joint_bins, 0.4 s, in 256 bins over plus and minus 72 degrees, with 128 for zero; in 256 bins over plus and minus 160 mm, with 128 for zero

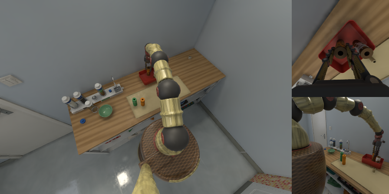R joints 21 67 15 40 0 57 -157, 787 -290 114, -1 0 -100, -70 -72 0, 39. Torso joints 402. Base. Camera 41 155 1055, 41 -23 -88, -48 -88 0

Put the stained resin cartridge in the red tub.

128 130 128 127 128 127 128 111 128 128 128 128
